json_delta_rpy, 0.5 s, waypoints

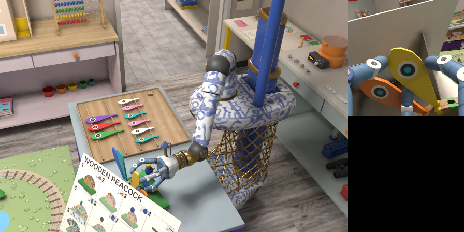R 622 494 179, 97 24 0, 17 -70 -69, 56, tips 0 -36 147, 32 19 147, -30 19 146. Base. Camera 835 1339 1140, -29 -73 -62, -94 35 2

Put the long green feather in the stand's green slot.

{"arm": {"position": {"x": -43.1, "y": -40.5, "z": 33.2}, "rotation": {"roll": -10.4, "pitch": 9.2, "yaw": -10.2}, "grip": 0.41, "thumb": {"thumb_x": 0.0, "thumb_y": -1.0, "thumb_z": 0.0}, "index": {"index_x": 0.9, "index_y": -0.1, "index_z": 0.0}, "middle": {"middle_x": -2.2, "middle_y": -0.4, "middle_z": 0.5}}}
